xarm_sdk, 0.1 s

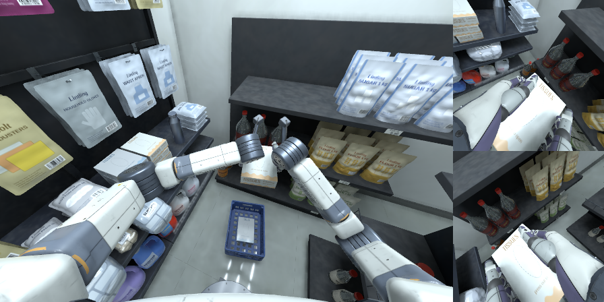R 568 -152 1017, 51 56 -65, 32 -83 -46, 30, tips 69 87 87, 32 127 112, 6 138 117, -21 129 111, -46 110 97. L 571 -140 1016, 28 -71 -65, -60 -65 45, 30, tips 68 -88 86, 32 -128 110, 6 -138 117, -21 -129 111, -45 -109 97. Base. Head 0 45. Camera 132 0 1483, 71 0 -71, 0 -100 0
right.set_servo_cartesian([568.0, -151.9, 1017.2, -144.9, -37.3, -1.8])
right.set_gripper_position(266)
right.move_thumb(68.6, 87.5, 86.7)
right.move_index(31.5, 127.4, 112.3)
right.move_middle(5.5, 137.6, 116.5)
right.move_ring(-20.7, 129.4, 111.0)
right.move_little(-45.6, 109.5, 96.7)
left.set_servo_cartesian([570.9, -139.7, 1015.8, 145.1, -37.4, -19.7])
left.set_gripper_position(267)
left.move_thumb(68.1, -87.9, 86.3)
left.move_index(31.7, -128.5, 110.4)
left.move_middle(5.6, -137.6, 116.9)
left.move_ring(-21.0, -129.0, 111.5)
left.move_little(-45.4, -109.0, 96.9)
base.move(0.0, 0.0, 0.0)
head.move(0.0, 45.0)

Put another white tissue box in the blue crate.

right.set_servo_cartesian([567.7, -145.1, 1017.4, -143.0, -37.5, -2.9])
right.set_gripper_position(250)
right.move_thumb(68.6, 88.1, 86.1)
right.move_index(32.5, 131.1, 108.6)
right.move_middle(6.3, 133.4, 119.4)
right.move_ring(-20.6, 128.8, 112.1)
right.move_little(-43.3, 98.0, 103.5)
left.set_servo_cartesian([567.8, -147.0, 1017.2, 143.1, -37.7, -18.6])
left.set_gripper_position(253)
left.move_thumb(67.5, -88.4, 86.1)
left.move_index(31.8, -129.2, 109.7)
left.move_middle(5.8, -135.3, 118.6)
left.move_ring(-21.1, -128.3, 112.0)
left.move_little(-42.8, -96.9, 103.4)
base.move(0.0, 0.0, -1.4)
head.move(0.1, 45.0)
